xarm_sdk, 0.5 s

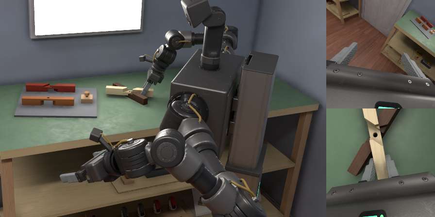R 434 -510 32, 42 12 -90, 29 -96 0, 26. L 254 538 271, 81 -32 -50, -32 -94 10, 110. Base. Camera -222 1559 983, 23 -87 -43, -95 -29 8
right.set_servo_cartesian([433.8, -510.1, 32.0, 179.9, -25.8, 16.7])
right.set_gripper_position(200)
left.set_servo_cartesian([253.6, 537.9, 271.2, 169.0, -59.6, -9.0])
left.set_gripper_position(850)
base.move(0.0, 0.0, 0.0)

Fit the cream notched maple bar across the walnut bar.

right.set_servo_cartesian([434.0, -510.1, 21.3, 179.9, -25.9, 16.7])
right.set_gripper_position(0)
left.set_servo_cartesian([253.6, 538.0, 271.2, 169.0, -59.6, -9.0])
